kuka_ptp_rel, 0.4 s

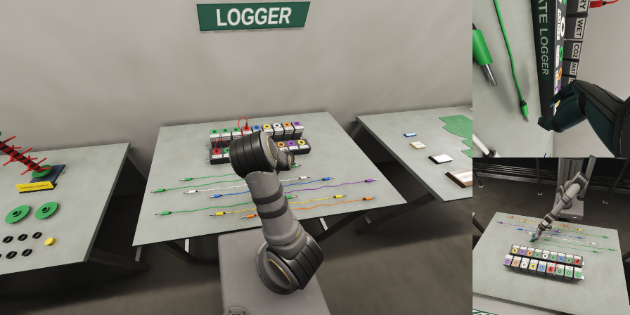R joints -32 41 -51 126 13 -21 -29, 473 -214 913, 1 -71 -70, 100 1 0, 13, tips 12 21 104, 13 58 105, 6 36 62. Torso joints 578. Base. Camera 16 147 1546, 63 -10 -77, -16 -99 0

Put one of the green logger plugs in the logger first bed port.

PTP_REL {A1 0.15, A2 -0.04, A3 0.08, A4 0.02, A5 -0.08, A6 -0.08, A7 -0.02}
